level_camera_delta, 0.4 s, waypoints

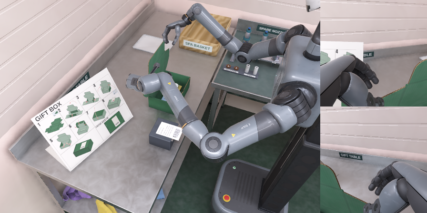R 53 864 1283, -22 79 -57, -93 1 38, 28, tips 17 25 124, 26 69 124, 6 69 124, -15 69 121. L -93 860 936, 23 79 57, 93 0 -38, 29, tips 17 -24 124, 26 -69 125, 6 -69 124, -15 -69 121. Base. Camera 1099, 0 74 67, 100 0 0

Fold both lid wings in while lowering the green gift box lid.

R490534474500502500488t500506500i500494500m500493500r500494500 L510536528500501500487t499493500i500507500m500507500r500506500 B500500500
